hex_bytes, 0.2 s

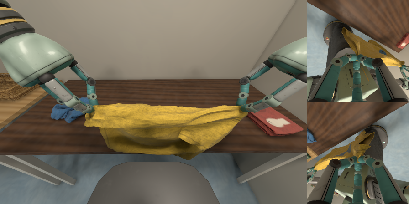R 225 167 184, -40 91 0, 45 20 -87, 1, tips 0 -9 145, 8 5 147, -6 4 145. L -153 166 184, 40 92 0, 46 -20 86, 2, tips 0 6 147, 8 -7 147, -6 -8 145. Base. Head 0 40. Camera 1293, 0 65 76, 100 0 0

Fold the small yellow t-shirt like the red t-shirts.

80680C822800800800B5980080080080080080080080080080D7F3819800800800B08800800800800800800800800800800800800800800
